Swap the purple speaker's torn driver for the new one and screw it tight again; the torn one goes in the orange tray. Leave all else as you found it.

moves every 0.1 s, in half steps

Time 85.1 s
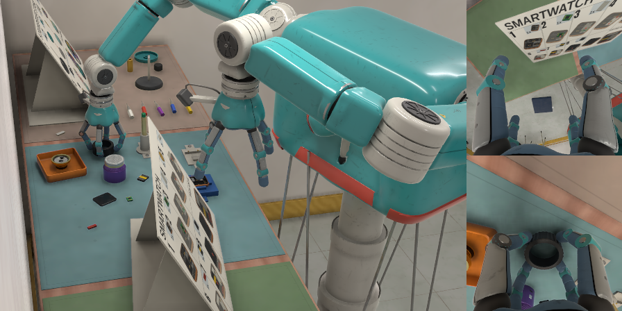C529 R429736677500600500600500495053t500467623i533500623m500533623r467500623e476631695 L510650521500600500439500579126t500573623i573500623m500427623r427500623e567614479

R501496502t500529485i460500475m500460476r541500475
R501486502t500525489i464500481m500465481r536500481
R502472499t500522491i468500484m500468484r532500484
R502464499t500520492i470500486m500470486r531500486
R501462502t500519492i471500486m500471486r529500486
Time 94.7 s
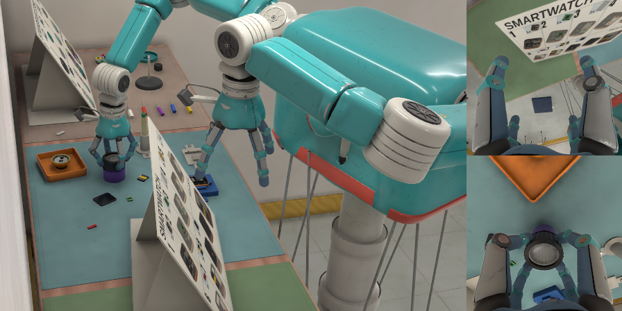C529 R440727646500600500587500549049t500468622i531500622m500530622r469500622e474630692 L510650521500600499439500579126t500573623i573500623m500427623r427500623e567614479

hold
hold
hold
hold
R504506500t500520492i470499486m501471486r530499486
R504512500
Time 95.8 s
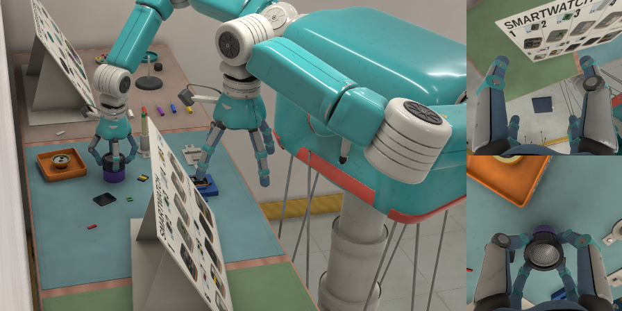C529 R440728646499600500597501524049t500468622i531500622m500530621r469500622e474630692 L511650521500600500439500579126t500573623i573500623m500427623r427500623e567614479

R505520502499602496500
R505520502499610498500
R503520503501610497500m500469485r532500484
R503520503500610496500
R503520503500608496500e492508490
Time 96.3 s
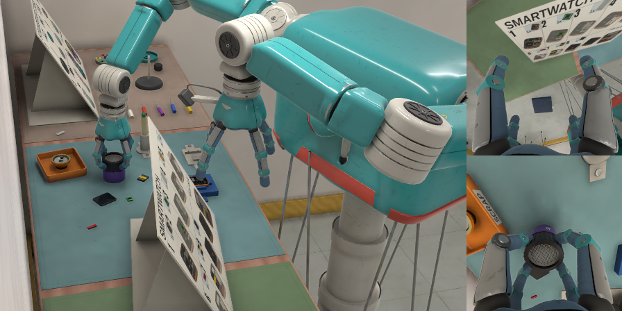C529 R440728646499600500574500433049t500468622i531500622m500530621r469500622e474631692 L511650521500600500439500579126t500573623i573500623m500427623r427500623e567614479

R503520503499610498500
R503520503499612498500
R503520503499610496500
R503520503500610496500t500523490i467500484m500468484r533500484
R504520505501610497500
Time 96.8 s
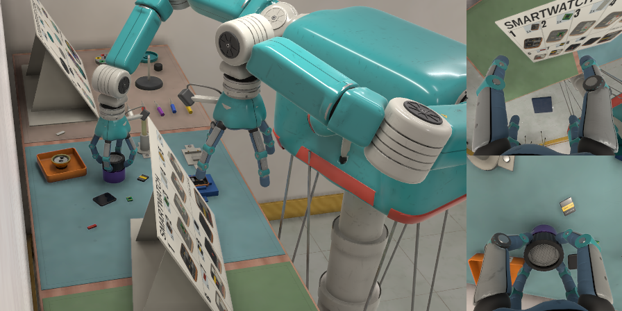C529 R440728646500600500473500404049t500468622i531500622m500530621r469500622e474631692 L511650521500600500439500579126t500573623i573500623m500427623r427500623e567613479

R504520505499610498500
R504520505499610498500i466500483m500467484r534500483
R502520506499610498500e496504495
R504520505499610498500t500524490i465500482m500466483r535500482
R504520505500608496500
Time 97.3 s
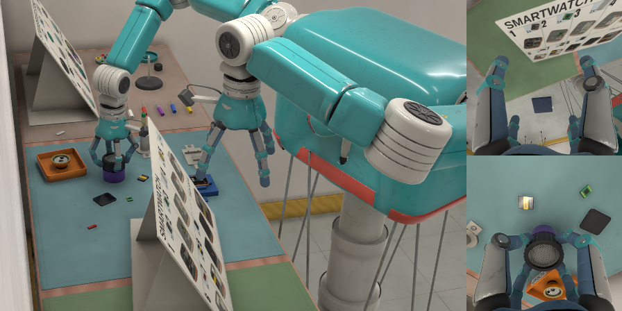C529 R440728646499600500407499463049t500469622i531500622m500530621r469500622e474631692 L511650521500600500439500579126t500573623i573500623m500427623r427500623e567614479

R504520505500610496500t500525489m500466482
R505520507499610498500
R505520507499610498500
R504520505501610497500
R504520505501610497500
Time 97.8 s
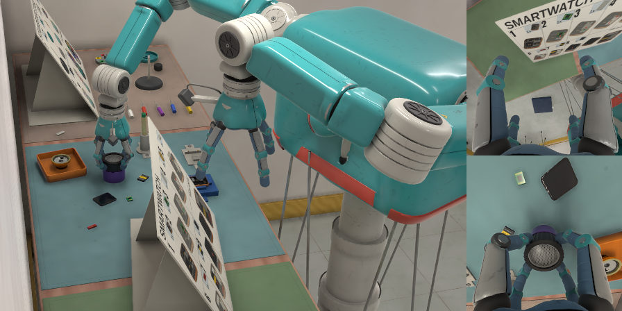C529 R440728646500600500426500567049t500469622i531500622m500530621r469500622e474631692 L511650521500600500439500579126t500573623i573500623m500427623r427500623e567614479

R507520506499610498500
R507520506499610498500e496504495
R506520504501608497500
R506520504501596497500
R506518504499580498500
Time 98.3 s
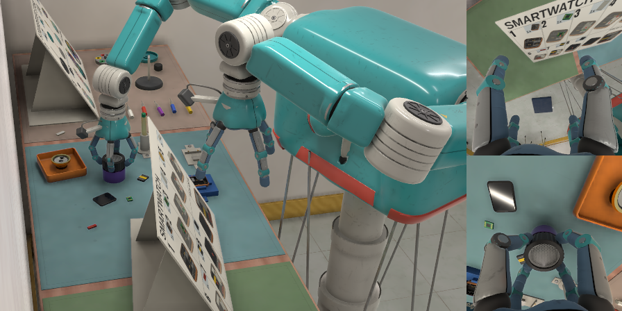C529 R440728646499600500504500600049t500469622i531500622m500530621r469500622e474631692 L511650521500600500439500579126t500573623i573500623m500427623r427500623e567613479

R506518504499546498500
R504520505501518497500
hold
hold
R503508503t500519493i472500488m500473489r528500488
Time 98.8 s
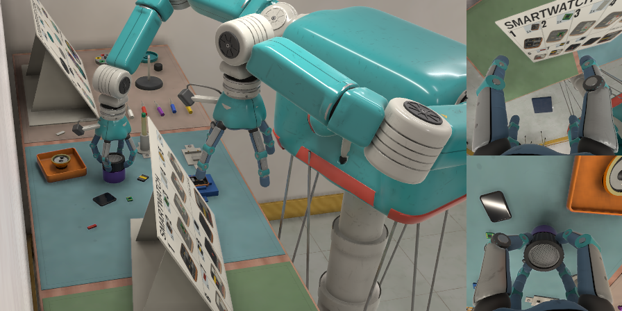C529 R440728646499600500525500597049t500469622i531500622m500530621r469500622e474631692 L511650521500600500439500579126t500573623i573500623m500427623r427500623e567613479

R501498502t500507498i490500497m500490497r510500497
R501496502t500499500i501500500m500501500r499500500
R500496500500498500500t500498500i502500500m500502500r499500500
R500494500500490500500t500497500i503500500m500502500r498500500
R500494500498478501500t500497500i503500500m500502500r498500500
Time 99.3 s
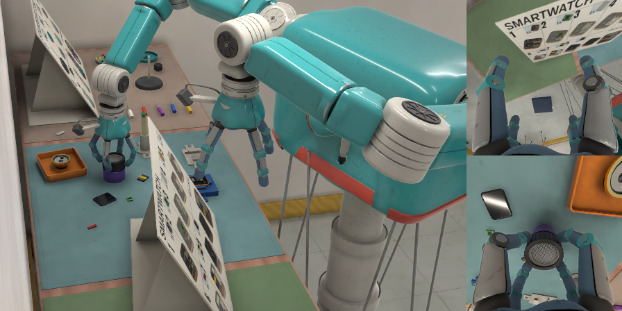C529 R440728646500600501521499598054t500466622i534500622m500533622r466500622e474631692 L510650521500600500439500579126t500573623i573500623m500427623r427500623e567613479

R500494500498456501500m500502500r498500500
R500496500500434500500t500499500i502500500m500503500r497500500
R500498500500416500500t500499501i503500501m500504501r497500501
R503498501500402500500t500498501r497500501
R503498501500394500500m500503501
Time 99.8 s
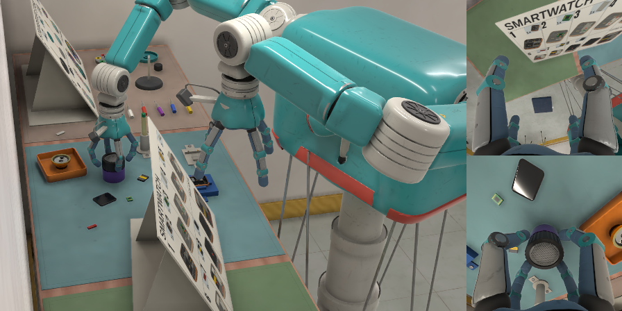C529 R440727646500600500449500586062t500463623i538500623m500537623r463500623e474631693 L510650521500600499439500579126t500573623i573500623m500427623r427500623e567613479

R501498502500394500500i502500500r498500500
R501498502498394501500t500499500e499496498
R501498502498394501500i501500500r499500500
R500496500501394502500
R502498499501394502500
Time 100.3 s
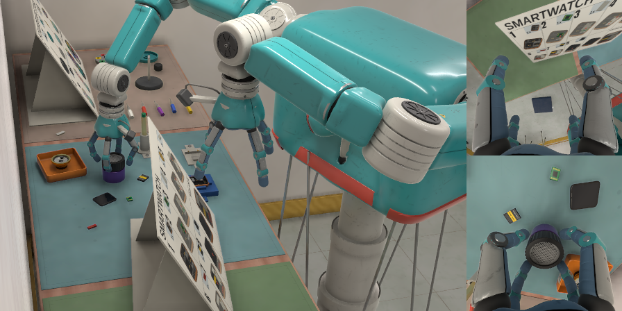C529 R440727646500600500401500515064t500461623i539500623m500538623r461500623e474630693 L510650521500600500439500579126t500573623i573500623m500427623r427500623e567614479

R502498499500392500500
R503498501500394500500
R501498502500394500500
R501498502500392500500
R500498500500392500500e499494498
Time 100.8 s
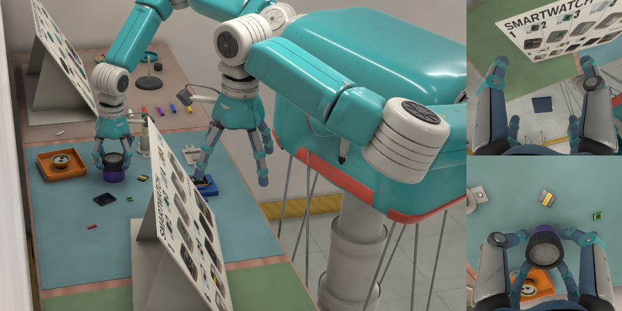C529 R440727646500600500434500425064t500461623i539500623m500538623r461500623e474631693 L510650521500600499439500579126t500573623i573500623m500427623r427500623e567613479

R502498499498394501500
R500496500498394501500
R501498502501394502500
R501498502501394502500
R502498499500396500500
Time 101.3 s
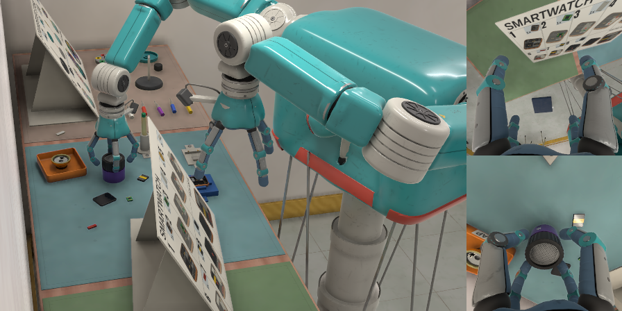C529 R440727646500600500537500407064t500461623i539500623m500538623r461500623e474631692 L510650521500600499439500579126t500573623i573500623m500427623r427500623e567614479

R503498501500396500500
R503498501500394500500
R501496502498392501500
R500496500498392501500e499494498
R500498500501392502500
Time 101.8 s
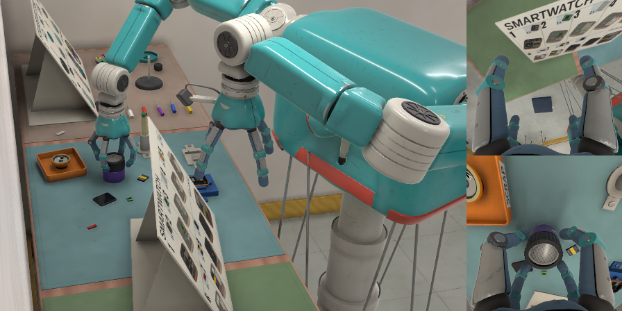C529 R440727646500600500598499480064t500461623i539500623m500538623r461500623e474630692 L510650521500600499439500579126t500573623i573500623m500427623r427500623e567614479

R500498500501394502500
R503498501500394500500
R501498502498396501500
R501498502498408501500
R501498502500424500500
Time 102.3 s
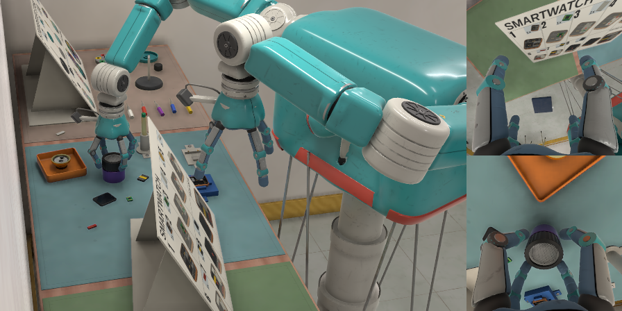C529 R440727646500600500575500566064t500461623i539500623m500538623r461500623e474631693 L510650521500600499439500579126t500573623i573500623m500427623r427500623e567614479

R503498501500456500500
R502498499
hold
R500496500501500502500
hold
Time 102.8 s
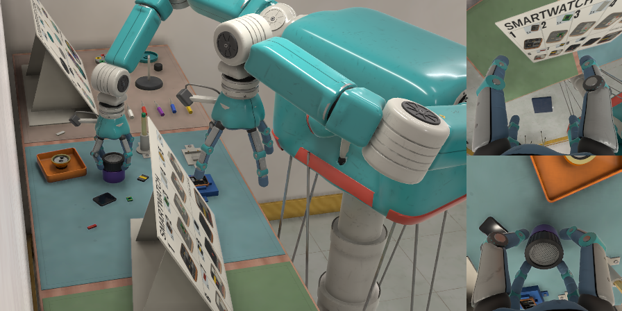C529 R440727646500600500566500575064t500461623i539500623m500538623r461500623e474631693 L510650521500600499439500579126t500573623i573500623m500427623r427500623e567614479

R503498501500500500500
R503498501t500504500i496500500m500496500r504500500
Rt500505500i495500500m500495500r505500500
R501500502
Rt500505500i495500500m500495500r505500500
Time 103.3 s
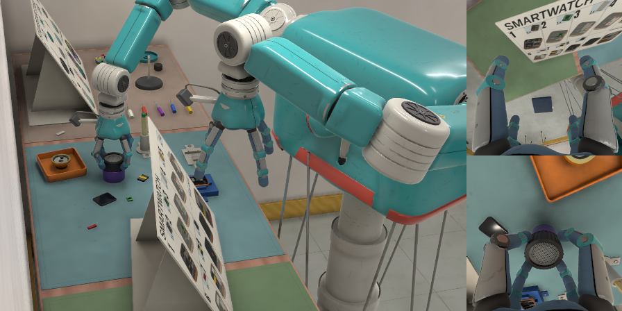C529 R440728646500600500566500575056t500466623i535500623m500534623r465500623e474631693 L510650521500600500439500579126t500573623i573500623m500427623r427500623e567614479

Rt500504500i495500500m500496500r505500500
Rt500504499i494500499m500494499r506500499
Rt500515495i479500492m500478492r521500492
R503504501t500525489i466500483m500465483r534500483
R503512501i466500483m500466482r534500483
R503514501500504500500t500522491i469500486m500468485r531500486
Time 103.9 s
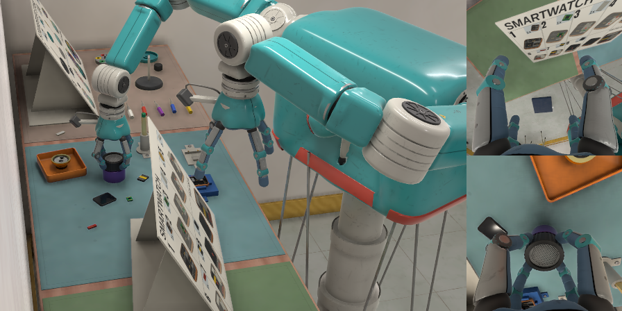C529 R440728646500600500566500575049t500469622i531500622m500531622r469500622e474631692 L510650521500600500439500579126t500573623i573500623m500427623r427500623e567614479

R503518501499512498500t500520492i471500488m500470487r529500488
R503518501499536498500i472500488m500471487r528500488
R503518503501564497500t500519492m500472488
R503518503501586497500r527500488e493508492
R503518503501600497500t500519493i473500489r527500489e493508492
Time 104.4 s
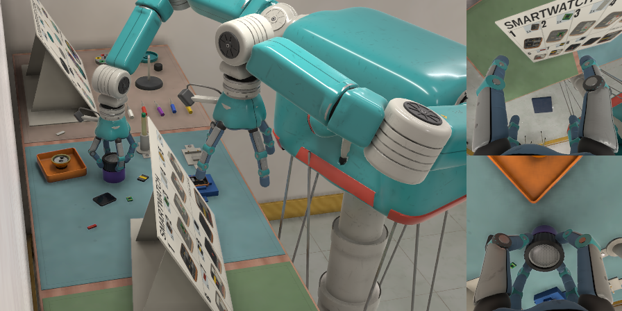C529 R440728646500600500591500540049t500469622i531500622m500531622r469500622e474631692 L511650521500600500439500579126t500573623i573500623m500427623r427500623e567613479

R503518503499608498500t500520492i472500488m500471487r528500488e496506495
R505518502499608498500t500521492i470500487m500470486r530500487
R503518503501610497500
R503518503500610496500
R503518503499608498500
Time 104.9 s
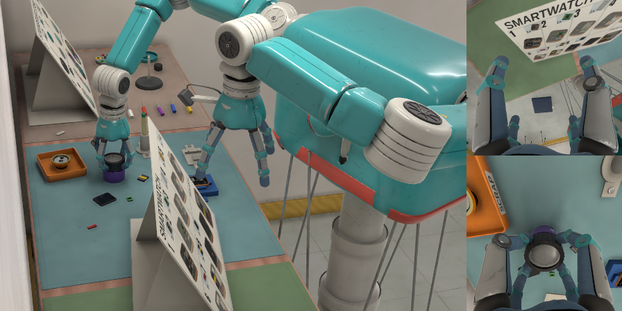C529 R440728646499600500583500445049t500469622i531500622m500531622r469500622e474631692 L511650521500600500439500579126t500573623i573500623m500427623r427500623e567614479

R503518503499608498500
R503518503500608496500
R503518503500608496500
R503518503499608498500
R505518502499610498500e496504495
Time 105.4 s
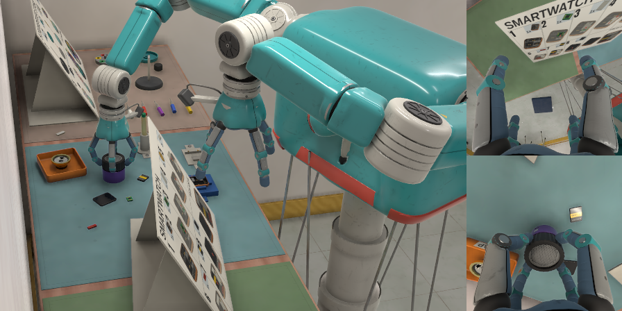C529 R440728646500600500509500400049t500469622i531500622m500531622r469500622e474632692 L511650521500600500439500579126t500573623i573500623m500427623r427500623e567614479

R503518503499610498500
R503518503500608496500
R503518503499608496500
R503518503499610498500
R504518505499608498500
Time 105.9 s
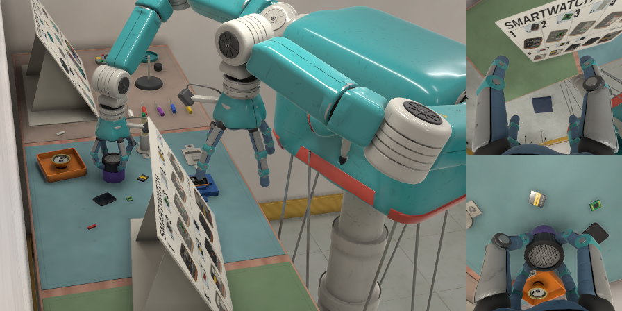C529 R440728646499600500415499447049t500469622i531500622m500531622r469500622e474632692 L511650521500600500439500579126t500573623i573500623m500427623r427500623e567613479

R504518505501608497500
R504518505501608497500
R504518505499608498500e496506495
R504518505499610498500e496504495
R504518505499608498500e496506495
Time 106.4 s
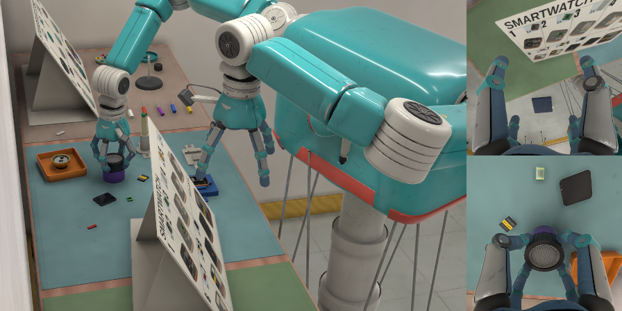C529 R440729646500600500410500543049t500469622i531500622m500531622r469500622e474632692 L511650521500600500439500579126t500573623i573500623m500427623r427500623e567614479

R504518505501608497500
R504518505501608497500
R504518505499610498500
R504518505499608498500
R504518505501596497500
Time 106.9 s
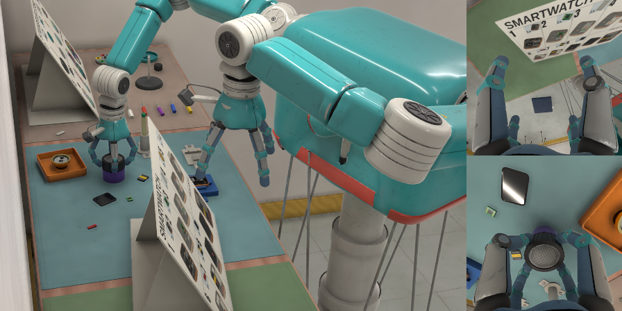C529 R440729646499600499487501599049t500469622i531500622m500531622r469500622e474632692 L511650521500600500439500579126t500573623i573500623m500427623r427500623e567614479

R506518504501578497500
R504518505501546497500
R504518505501518497500
hold
hold
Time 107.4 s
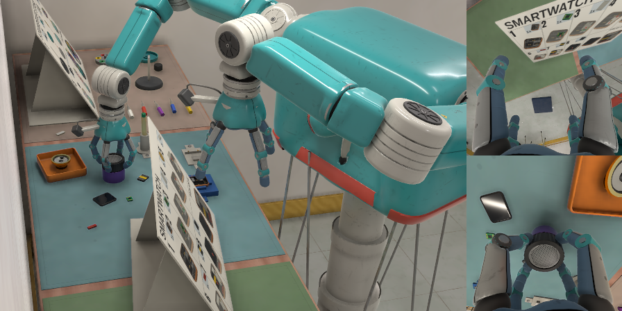C529 R440729646500600500524500597049t500469622i531500622m500531622r469500622e474632692 L511650521500600500439500579126t500573623i573500623m500427623r427500623e567614479

R503508503t500516494i477500491m500477491r523500491
R501498504t500506498i492500498m500491498r508500498
R501496502500500500500t500499500i501500500m500501500r499500500
R501496502500498500500t500498500i502500500m500502500r498500500
R501494502500490500500t500497500i503500500m500503500r497500500
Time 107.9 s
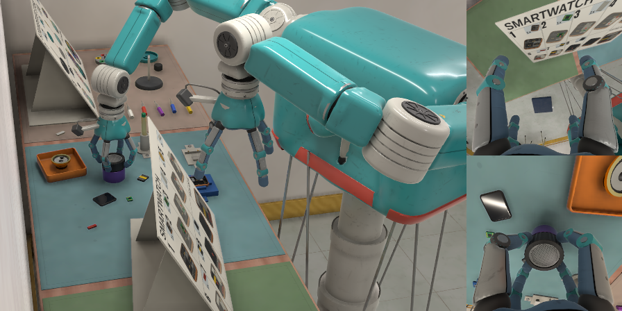C529 R440728646501600500523500597054t500467622i533500622m500533622r467500622e474632693 L510650521500600500439500579126t500573623i573500623m500427623r427500623e567614479

R500494500500478500500t500496500i503500500m500503500r497500500
R500494500500458500500i503500500m500503500r497500500
R503496501498436501500i503500500m500503500r497500500
R503498501498414501500t500498501i503500501r497500501
R501498502501400502500t500498501m500502501
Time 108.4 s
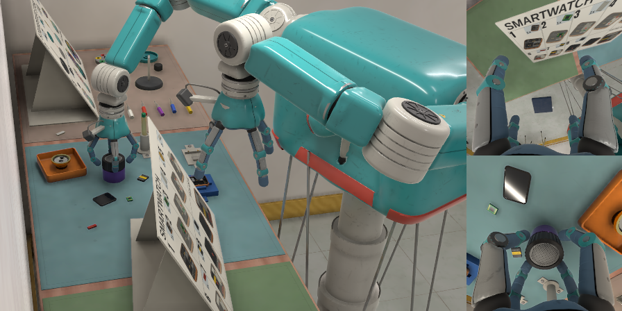C529 R440728646500600500466501594061t500463623i537500623m500537622r463500623e474631693 L510650521500600499439500579126t500573623i573500623m500427623r427500623e567614479

R501498502501396502500i502500501m500502501e495498493
R502498499500394500500r499500500
R500498500500396500500
R501498502500394500500
R501498502498394501500
